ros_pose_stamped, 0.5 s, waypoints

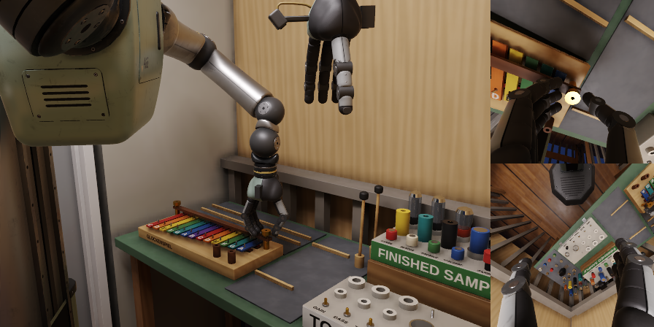R 410 -33 466, 0 0 -100, 0 100 0, 126, tips 0 -75 145, 23 74 147, 0 74 147, -23 74 147. L 339 390 86, 0 0 -100, 89 -46 0, 32, tips 0 26 145, 23 -24 146, 0 -24 146, -23 -24 146. Base. Camera 251 -706 531, 3 97 -24, 100 -4 -3
right_pose: {position: {x: 0.4101, y: -0.0327, z: 0.4660}, orientation: {x: 0.000, y: -1.000, z: 0.000, w: 0.001}}
right_gripper: {position: 0.1261}
right_thumb: {thumb_x: 0.0000, thumb_y: -0.0753, thumb_z: 0.1451}
right_index: {index_x: 0.0230, index_y: 0.0736, index_z: 0.1467}
right_middle: {middle_x: 0.0000, middle_y: 0.0736, middle_z: 0.1467}
right_ring: {ring_x: -0.0230, ring_y: 0.0736, ring_z: 0.1467}
left_pose: {position: {x: 0.3389, y: 0.3902, z: 0.0859}, orientation: {x: -0.854, y: -0.520, z: 0.001, w: 0.001}}
left_gripper: {position: 0.0321}
left_thumb: {thumb_x: 0.0000, thumb_y: 0.0257, thumb_z: 0.1447}
left_index: {index_x: 0.0230, index_y: -0.0240, index_z: 0.1463}
left_middle: {middle_x: 0.0000, middle_y: -0.0241, middle_z: 0.1464}
left_ring: {ring_x: -0.0230, ring_y: -0.0237, ring_z: 0.1462}
base: {forward: 0.0000, left: 0.0000, turn_left: 0.000}

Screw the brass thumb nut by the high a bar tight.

right_pose: {position: {x: 0.4098, y: -0.0326, z: 0.4661}, orientation: {x: 0.000, y: -1.000, z: 0.000, w: 0.001}}
left_pose: {position: {x: 0.3393, y: 0.3896, z: 0.0857}, orientation: {x: -0.481, y: -0.877, z: 0.000, w: -0.002}}
left_gripper: {position: 0.0320}
left_thumb: {thumb_x: 0.0000, thumb_y: 0.0257, thumb_z: 0.1446}
left_index: {index_x: 0.0230, index_y: -0.0236, index_z: 0.1464}
left_middle: {middle_x: 0.0000, middle_y: -0.0240, middle_z: 0.1463}
left_ring: {ring_x: -0.0230, ring_y: -0.0238, ring_z: 0.1461}
